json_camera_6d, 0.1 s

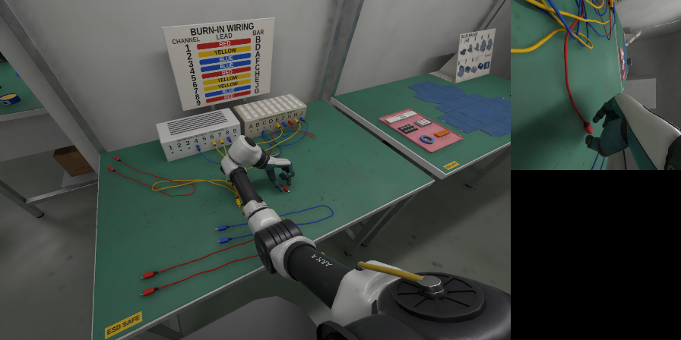R 108 56 766, 39 87 28, 73 -48 48, 14, tips 15 26 125, 15 68 126, 7 43 74, -10 40 66, -21 39 59. Base. Head -25 44. Camera 1435, 2 -69 -73
{"arm": {"position": [0.108, 0.056, 0.766], "rotation": [-0.558, -0.016, 0.830, 0.730, -0.485, 0.481], "gripper": 0.014, "thumb": [0.015, 0.026, 0.125], "index": [0.015, 0.068, 0.126], "middle": [0.007, 0.043, 0.074], "ring": [-0.010, 0.040, 0.066], "little": [-0.021, 0.039, 0.059]}, "base": [0.000, 0.000, 0.000], "head": [-0.437, 0.769]}

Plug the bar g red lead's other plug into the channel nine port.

{"arm": {"position": [0.108, 0.063, 0.772], "rotation": [-0.558, -0.018, 0.830, 0.730, -0.485, 0.481], "gripper": 0.014, "thumb": [0.015, 0.027, 0.125], "index": [0.015, 0.068, 0.126], "middle": [0.007, 0.043, 0.074], "ring": [-0.010, 0.040, 0.066], "little": [-0.021, 0.039, 0.059]}, "base": [0.000, 0.000, 0.000], "head": [-0.435, 0.769]}
